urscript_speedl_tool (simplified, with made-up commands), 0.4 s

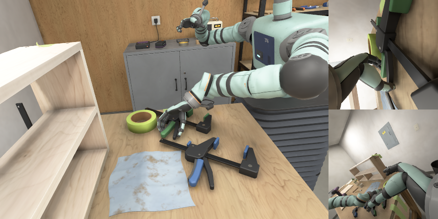R 108 122 932, 16 19 -97, -99 -1 -16, 81, tips 13 -10 103, 18 89 104, 3 90 105. L -13 406 580, -32 75 -58, 87 0 -48, 51, tips 13 -7 104, 18 -71 105, 4 -71 105. Camera 422, -4 48 88, 100 8 0

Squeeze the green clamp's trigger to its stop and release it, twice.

right: speedl(in_tool([0.000, 0.000, 0.000, 0.00, 0.00, 0.00]), a=5)
right: rq_move(0)
right: set_thumb([0.000, 0.000, 0.000])
right: set_index([0.000, 0.000, 0.000])
right: set_middle([0.000, 0.000, 0.000])
left: speedl(in_tool([0.000, -0.015, 0.001, 0.00, 0.00, 0.00]), a=5)
left: rq_move(221)
left: set_thumb([0.008, -0.096, -0.037])
left: set_index([-0.003, 0.078, -0.023])
left: set_middle([0.000, 0.046, -0.011])
